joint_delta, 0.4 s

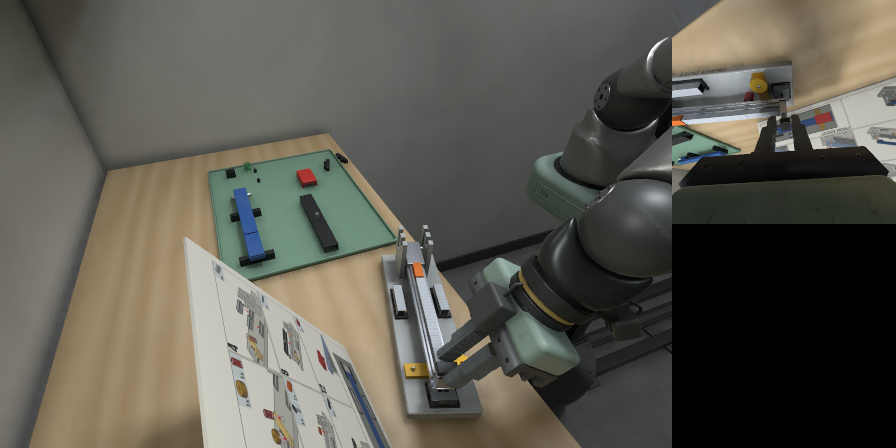R joints -63 46 -41 93 7 31 51, 607 284 89, 47 -17 -87, 35 94 1, 21. Torso joints 487. Camera 801 447 469, -26 -74 -62, -94 35 -2

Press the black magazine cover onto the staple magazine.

R502480499498491517485500
